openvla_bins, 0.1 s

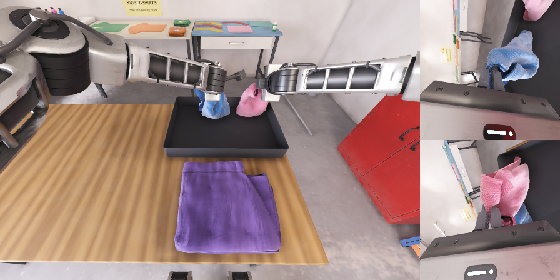R 201 -211 600, 0 -29 96, 0 96 29, 7. L 9 -211 590, 1 -30 96, 0 96 30, 5. Base. Head 0 48. Camera 519, 0 -67 -74

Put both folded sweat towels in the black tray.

128 135 127 125 128 128 11 128 135 128 124 128 128 0 128 128 128 128 128
